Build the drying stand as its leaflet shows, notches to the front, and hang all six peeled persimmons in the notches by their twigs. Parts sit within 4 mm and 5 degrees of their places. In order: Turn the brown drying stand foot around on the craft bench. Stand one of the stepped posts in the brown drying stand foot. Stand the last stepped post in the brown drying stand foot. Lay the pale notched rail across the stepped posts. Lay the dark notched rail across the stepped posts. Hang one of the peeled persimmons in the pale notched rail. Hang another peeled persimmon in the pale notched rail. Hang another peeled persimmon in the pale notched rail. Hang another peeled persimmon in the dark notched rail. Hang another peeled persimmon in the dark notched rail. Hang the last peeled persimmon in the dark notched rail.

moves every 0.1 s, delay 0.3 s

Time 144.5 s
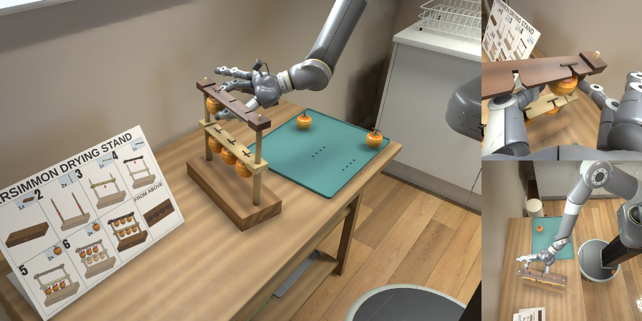C536 R491642509407537500491478597062t500457675i530621660m500542678r470624658e597528514

R536507527500508499500r500505496e514496509
R528515534500513497500r500505496e508503508
R522519537499515497500r500502498e503507507
R520520537499517497500e500509506
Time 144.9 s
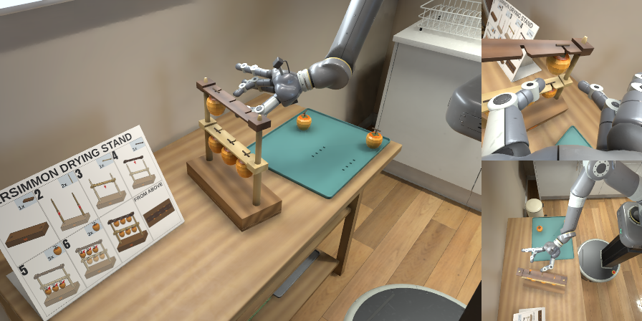C536 R506643516408538506498477597064t500456675i530625657m500543678r470622659e604525518

R521520537500518497500r500500499e498510505
R523520536501518497500
R525520534501519497500r500504496
R528519534500519497500
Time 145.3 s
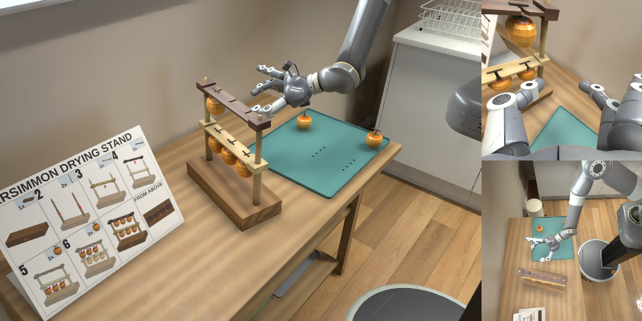C536 R517653535415542531523478595066t500455675i530624657m500543678r470621660e605529521

R530520532500518498500r500505496
R531520531501518498500r500505496
R533520530501519498500r500503497
R534520528502519499500e498520507
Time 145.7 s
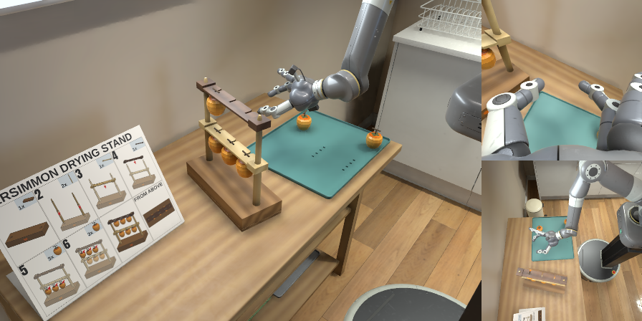C536 R530662550428545553547476585066t500455675i530624657m500543678r470623658e606535524

R536520526502519499500r500501499
R537521525502519499500r500503497
R539521523502518499500
R539520521503518500500r500503497
